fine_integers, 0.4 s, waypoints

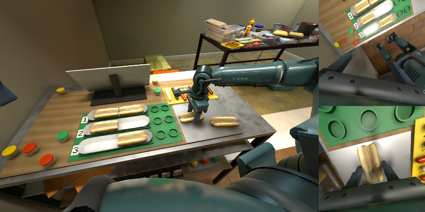R 394 -332 39, -1 0 -100, 97 -23 -1, 57. L 351 140 374, 0 -1 -100, -80 -60 1, 110. Base. Head -24 44. Camera 104 -33 476, 66 -29 -70, -41 -91 0
39353,-33227,3858,-24570,-19535,116,5702,35051,13982,37379,27993,-14026,82,11000,0,0,0,-4184,7692

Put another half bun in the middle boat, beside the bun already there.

39331,-33233,3838,-24570,-19535,116,5002,35053,14015,37355,27993,-14023,83,11000,-9,-21,2,-4180,7692
